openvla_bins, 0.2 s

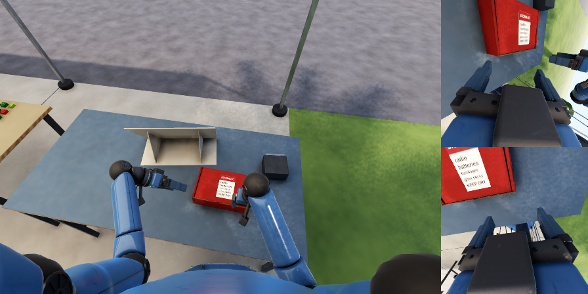R 104 232 770, 0 54 84, 98 17 -10, 94. L -178 165 812, 74 37 56, 64 -13 -76, 94. Base. Head 0 54. Camera 1731, 0 -59 -81

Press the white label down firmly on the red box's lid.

done
